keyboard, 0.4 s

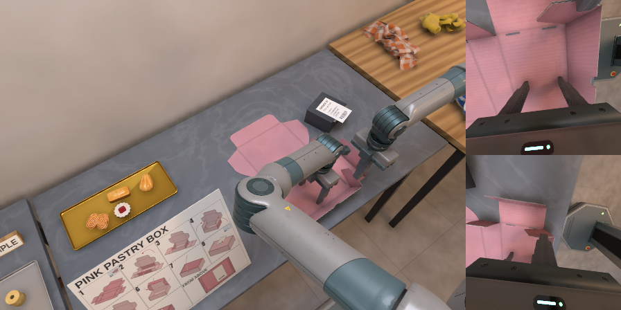R 391 966 566, -5 100 -4, 57 0 -82, 0. L 246 1043 546, 0 100 0, 58 0 -82, 77. Base. Camera 1057, -2 83 56, 100 2 0

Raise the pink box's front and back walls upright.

R> a11 f7 w15
